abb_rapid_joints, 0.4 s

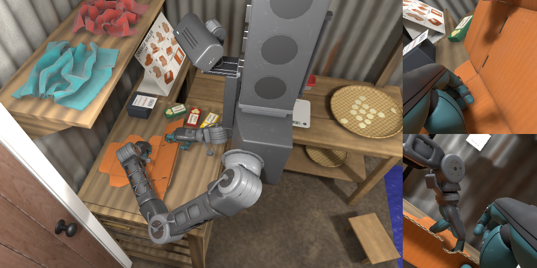R joints -20 21 -53 142 -59 -67 53, 341 -53 143, 55 0 -84, 84 2 55, 30, tips 16 16 107, 16 78 108, 6 44 74, -10 40 66. L joints 42 20 -60 87 68 -65 -41, 482 -34 28, 0 0 -100, -2 100 0, 53, tips 17 -12 125, 21 -80 125, 4 -80 125, -12 -81 121. Torso joints 746. Base. Camera 65 652 1216, 12 -59 -80, -98 -19 -2
T_ROB_R: MoveAbsJ [-19.9,21.4,-52.7,141.7,-58.8,-67.1,52.5], vmax, fine, tool0;
T_ROB_R: g_MoveTo 30.1;
T_ROB_R: Set_thumb [15.9,15.8,107.3];
T_ROB_R: Set_index [16.0,78.0,107.8];
T_ROB_R: Set_middle [5.9,43.9,74.5];
T_ROB_R: Set_ring [-10.3,40.3,66.0];
T_ROB_L: MoveAbsJ [42.0,20.3,-59.6,86.9,68.3,-65.2,-40.9], vmax, fine, tool0;
T_ROB_L: g_MoveTo 53.4;
T_ROB_L: Set_thumb [16.5,-11.9,124.9];
T_ROB_L: Set_index [21.4,-80.2,125.3];
T_ROB_L: Set_middle [4.4,-80.4,125.3];
T_ROB_L: Set_ring [-12.2,-80.9,121.5];
Set_torso [745.5];
Set_base [0.0,0.0,0.0];

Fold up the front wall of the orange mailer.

T_ROB_R: MoveAbsJ [-23.8,23.8,-54.5,140.9,-63.6,-66.1,57.3], vmax, fine, tool0;
T_ROB_R: g_MoveTo 29.7;
T_ROB_R: Set_thumb [16.0,16.6,107.0];
T_ROB_R: Set_index [15.9,78.2,107.8];
T_ROB_R: Set_middle [6.3,43.1,73.9];
T_ROB_R: Set_ring [-10.3,40.3,65.9];
T_ROB_L: MoveAbsJ [41.0,20.4,-59.8,86.1,68.7,-64.1,-42.7], vmax, fine, tool0;
T_ROB_L: g_MoveTo 36.7;
T_ROB_L: Set_thumb [15.1,-21.8,123.5];
T_ROB_L: Set_index [20.4,-75.0,125.2];
T_ROB_L: Set_middle [4.4,-77.4,124.3];
T_ROB_L: Set_ring [-12.2,-80.8,121.5];
Set_torso [744.6];
